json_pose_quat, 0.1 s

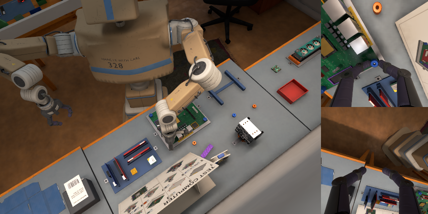R 309 -330 992, 0 0 -100, -71 70 0, 38, tips 0 -28 146, 0 27 147. L 418 156 842, 0 0 -100, 100 4 0, 15, tips 0 16 146, 0 -16 147. Base. Camera 762 171 1866, -47 -4 -88, 6 99 -8
{"right": {"position": [0.309, -0.330, 0.992], "rotation": [0.001, 0.385, -0.923, -0.002], "gripper": 0.038, "thumb": [0.000, -0.028, 0.146], "index": [0.000, 0.027, 0.147]}, "left": {"position": [0.418, 0.156, 0.842], "rotation": [0.000, -0.695, -0.719, 0.001], "gripper": 0.015, "thumb": [0.000, 0.016, 0.146], "index": [0.000, -0.016, 0.147]}, "base": [0.000, 0.000, 0.000]}

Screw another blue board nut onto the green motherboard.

{"right": {"index": [0.000, 0.027, 0.146]}, "left": {"rotation": [0.000, -0.695, -0.719, 0.000], "gripper": 0.024, "thumb": [0.000, 0.023, 0.146], "index": [0.000, -0.022, 0.147]}}
